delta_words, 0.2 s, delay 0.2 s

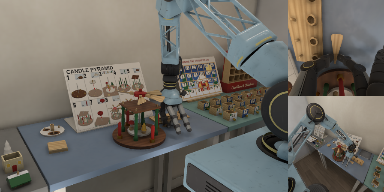R 128 510 1192, 0 100 0, 51 0 -86, 7, tips 0 -18 175, 30 123 159, 0 12 178, -30 123 158. Camera 534, 1 30 95, 100 -3 0

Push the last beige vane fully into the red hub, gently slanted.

R up 38 tipaway 0 close 7t500509497i500502498m500481491r500500500
